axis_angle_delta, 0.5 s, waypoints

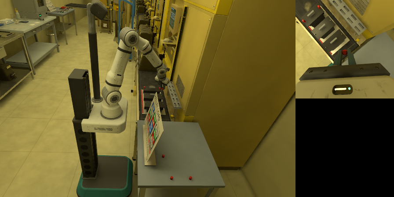R 458 262 315, 22 33 -92, 83 -56 0, 17. Base. Camera 209 -997 1048, 9 82 -56, 99 -3 10

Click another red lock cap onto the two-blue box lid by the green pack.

position: 3.5 17.2 -10.1; rotation: -0.03 0.01 1.00 9.7; gripper: 0.8
base: 0.0 0.0 0.0
